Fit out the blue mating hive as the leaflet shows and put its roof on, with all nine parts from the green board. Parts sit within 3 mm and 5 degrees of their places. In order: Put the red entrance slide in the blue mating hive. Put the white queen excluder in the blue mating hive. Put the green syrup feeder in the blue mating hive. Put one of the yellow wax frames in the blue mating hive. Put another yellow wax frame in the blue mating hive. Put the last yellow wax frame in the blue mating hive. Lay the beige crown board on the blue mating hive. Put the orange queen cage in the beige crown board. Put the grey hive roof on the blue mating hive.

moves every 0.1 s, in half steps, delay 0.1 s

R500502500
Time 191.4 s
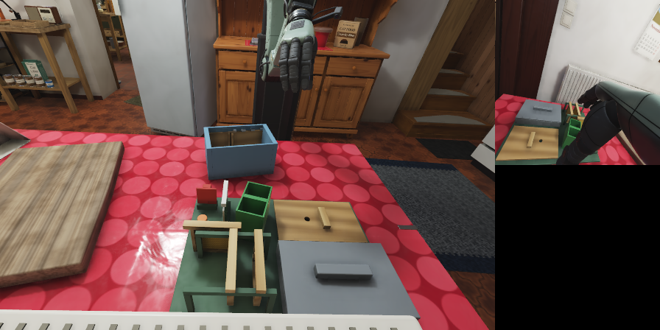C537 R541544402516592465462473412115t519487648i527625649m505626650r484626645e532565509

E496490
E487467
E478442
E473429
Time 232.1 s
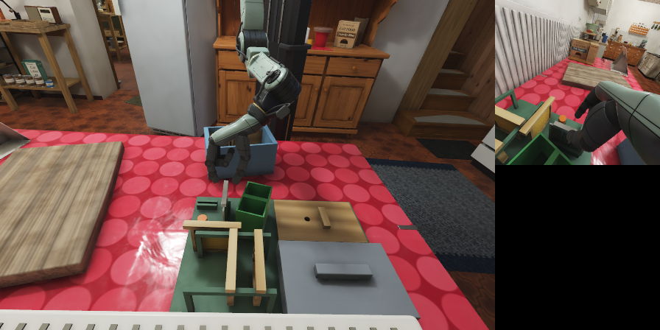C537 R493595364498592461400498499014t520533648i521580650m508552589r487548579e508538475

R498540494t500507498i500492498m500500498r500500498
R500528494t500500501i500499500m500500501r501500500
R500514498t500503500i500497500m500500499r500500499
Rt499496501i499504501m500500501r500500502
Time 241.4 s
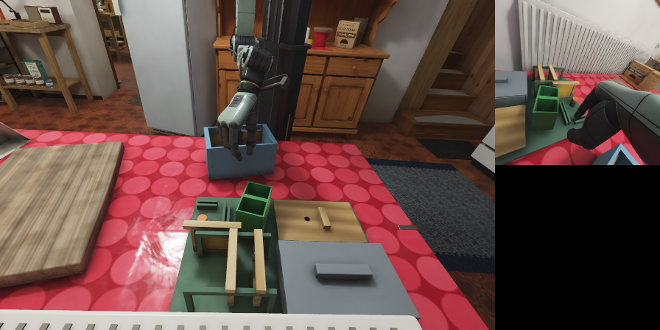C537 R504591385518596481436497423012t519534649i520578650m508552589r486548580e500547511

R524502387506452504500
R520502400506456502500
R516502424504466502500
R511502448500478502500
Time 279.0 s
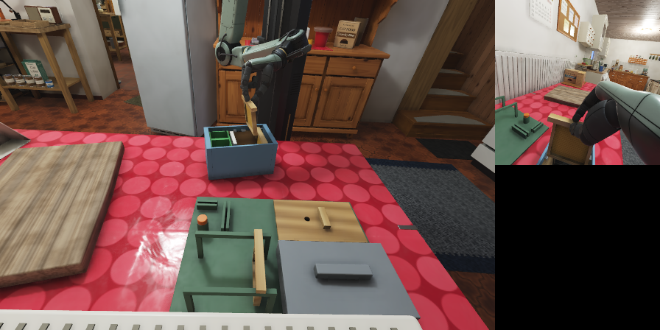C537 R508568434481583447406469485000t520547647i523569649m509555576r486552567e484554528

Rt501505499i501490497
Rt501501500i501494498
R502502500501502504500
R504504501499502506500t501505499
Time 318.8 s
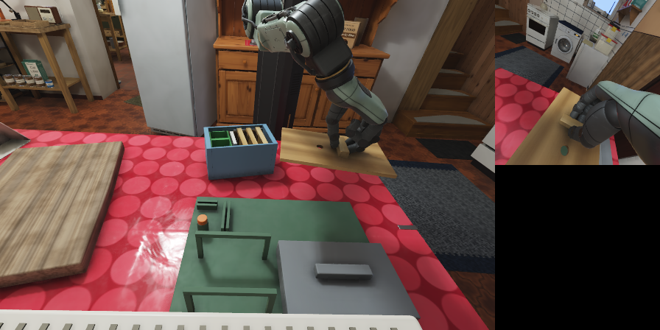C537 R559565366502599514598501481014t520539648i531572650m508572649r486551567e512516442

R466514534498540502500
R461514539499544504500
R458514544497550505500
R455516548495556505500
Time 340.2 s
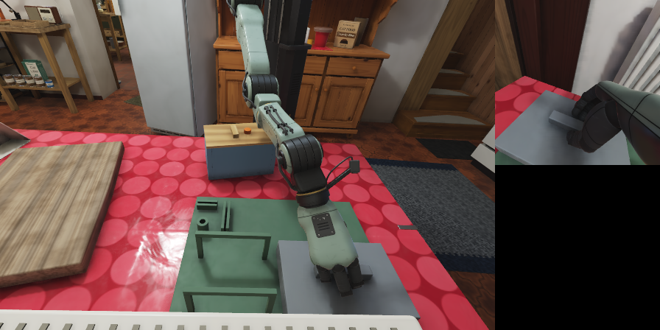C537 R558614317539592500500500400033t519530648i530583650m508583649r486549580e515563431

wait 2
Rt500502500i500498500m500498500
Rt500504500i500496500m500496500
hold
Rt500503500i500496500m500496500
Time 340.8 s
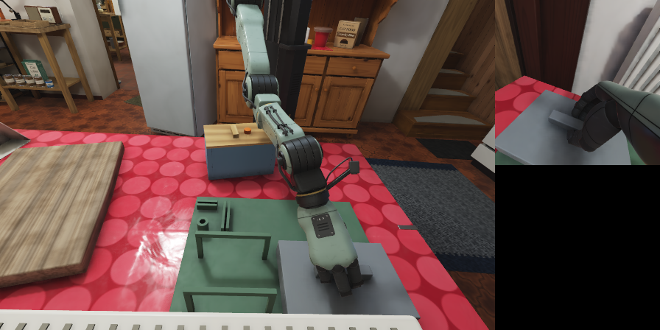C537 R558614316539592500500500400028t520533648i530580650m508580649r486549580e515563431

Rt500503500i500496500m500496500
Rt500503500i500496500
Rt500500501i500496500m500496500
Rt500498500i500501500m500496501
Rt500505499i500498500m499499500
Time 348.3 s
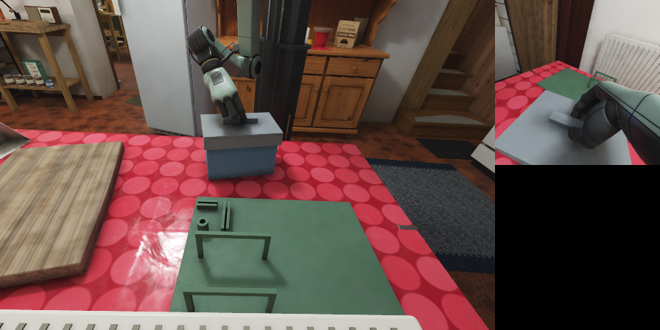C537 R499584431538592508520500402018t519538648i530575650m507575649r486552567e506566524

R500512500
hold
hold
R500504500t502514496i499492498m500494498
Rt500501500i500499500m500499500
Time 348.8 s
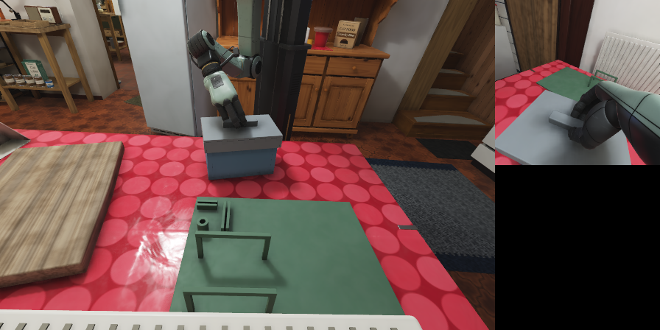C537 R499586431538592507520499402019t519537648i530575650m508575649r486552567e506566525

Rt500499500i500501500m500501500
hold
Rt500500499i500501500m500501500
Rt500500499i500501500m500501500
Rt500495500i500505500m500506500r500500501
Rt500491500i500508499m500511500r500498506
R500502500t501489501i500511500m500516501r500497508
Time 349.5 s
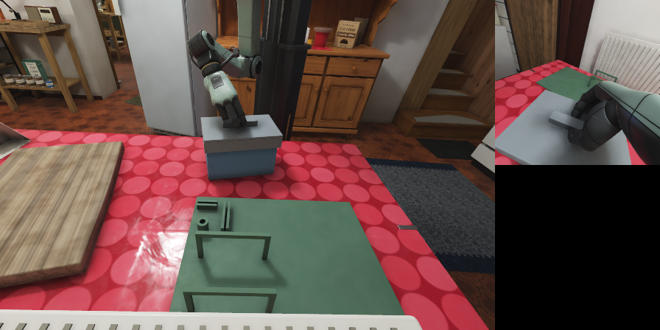C537 R499586431538592507520499402028t519533648i530580650m508579649r486551568e506566525

R500498500t501489500i500511500m500518500r500497508
R500482500t500490500i500511500m500519500r500499506
R500460500t500489500i500511500m500511500r500500504
R500440500t500491500i500508500m500503500
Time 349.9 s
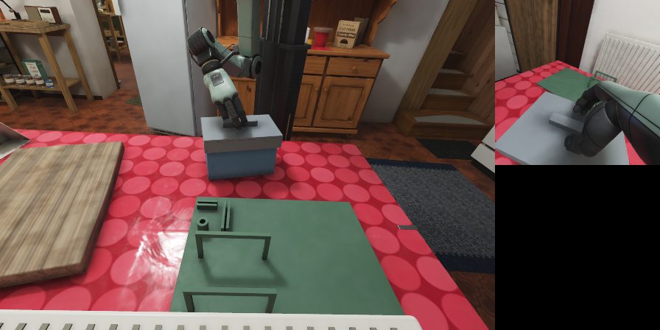C537 R499583431538592507520499402060t519519648i530594650m508602649r486548578e506566525

R500426500i500505500m500498500
R498422500r500500501
R498424498
R500440498
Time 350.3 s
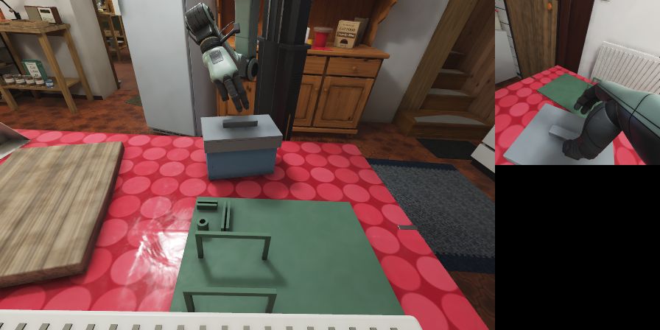C537 R499567431538592507520499402070t519512648i530600650m508602649r486548579e502567518

R500460500
R500480500
hold
hold
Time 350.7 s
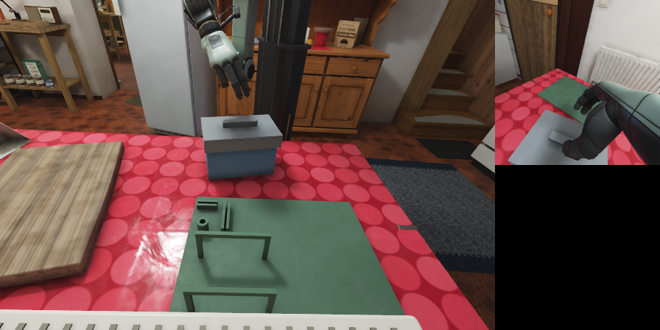C537 R499558431538592507520499402070t519512648i530601650m508602649r486548580e498567510

hold
hold
hold
hold
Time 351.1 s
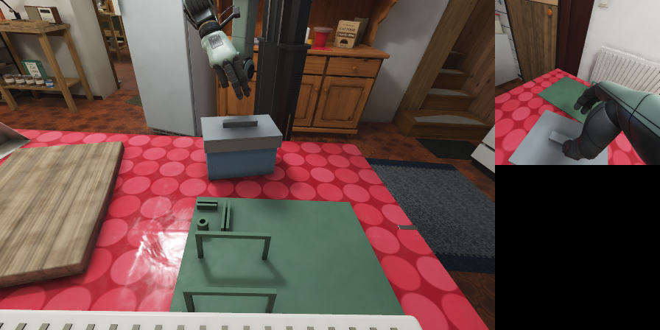C537 R499559431538592507520500402070t519512648i530601650m508602649r486548580e498567510

hold
hold
hold
hold
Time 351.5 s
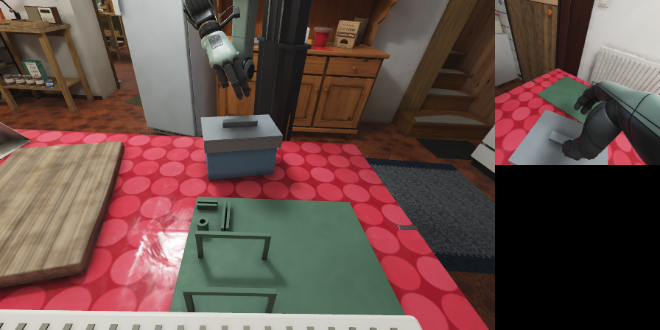C537 R499559431538592507520500402070t519512648i530601650m508602649r486548580e498567510

done
